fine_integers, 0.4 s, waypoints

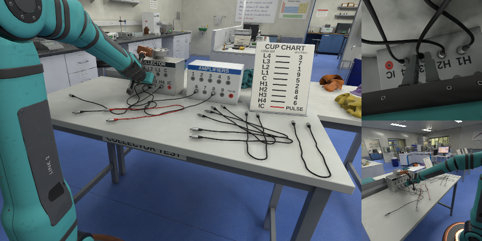R 774 67 54, 81 -4 -59, 5 100 0, 13. Camera -182 -386 364, 86 26 -43, 30 -95 3
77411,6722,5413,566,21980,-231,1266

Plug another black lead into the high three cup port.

79265,6448,5490,624,22043,-356,0
